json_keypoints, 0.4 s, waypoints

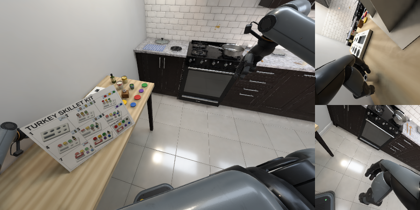R 443 -517 368, -34 34 -88, 63 -61 -48, 50, tips 17 13 123, 27 80 125, 6 80 124, -13 40 66. L 612 564 37, 32 28 -90, -68 73 -1, 35, tips 16 -21 123, 26 -73 124, 6 -73 124, -13 -40 66. Base. Camera 127 -21 647, 65 -18 -74, -27 -96 0
{"right": {"points": [484.6, -557.6, 473.2, 421.3, -495.9, 384.9, 465.7, -538.6, 351.1], "thumb": [16.9, 13.1, 122.9], "index": [26.6, 80.0, 124.5], "middle": [5.6, 79.7, 124.3], "ring": [-13.1, 40.1, 66.3]}, "left": {"points": [573.5, 530.1, 145.7, 593.1, 584.1, 36.8, 630.6, 543.5, 37.5], "thumb": [16.5, -20.8, 123.3], "index": [25.9, -72.6, 124.3], "middle": [5.6, -72.5, 124.0], "ring": [-13.1, -40.2, 66.4]}, "base": [0.0, 0.0, 0.000]}

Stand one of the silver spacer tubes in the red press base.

{"right": {"points": [484.2, -557.8, 473.3, 420.9, -496.1, 384.9, 465.3, -538.8, 351.2], "thumb": [17.0, 13.2, 123.0], "index": [26.7, 80.0, 124.2], "middle": [5.6, 79.8, 124.3], "ring": [-13.2, 40.1, 66.4]}, "left": {"points": [573.5, 529.6, 145.5, 598.6, 578.0, 36.7, 625.5, 548.9, 37.2], "thumb": [16.5, -31.0, 123.3], "index": [24.9, -63.4, 124.3], "middle": [5.6, -63.3, 124.0], "ring": [-13.3, -40.2, 66.5]}}
